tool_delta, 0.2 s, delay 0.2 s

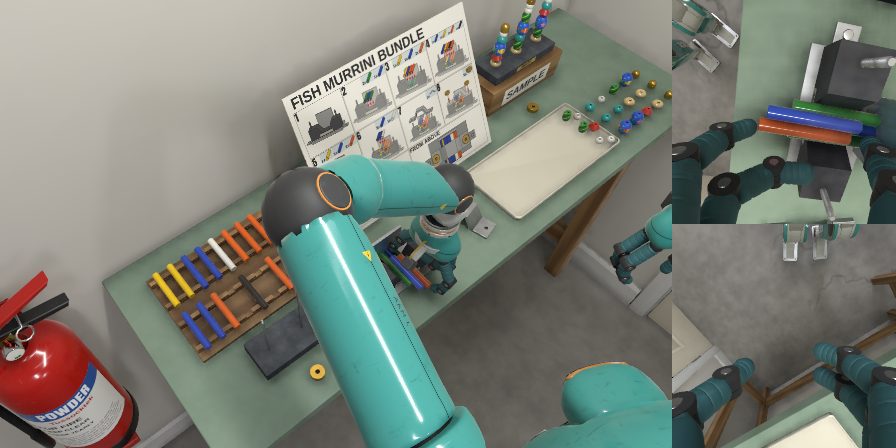R 471 768 449, 0 100 0, -99 0 -11, 50, tips 0 -34 146, 12 33 147, -12 33 147. L 155 883 511, -1 100 1, -72 -2 69, 66, tips 0 75 146, 12 -31 147, -12 15 123. Base. Camera 933, 0 82 57, 100 0 0

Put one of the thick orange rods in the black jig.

R500500500500500500501t500500500i500500500m500500500 L502503440500500500509t500509496m500500500 B500500500
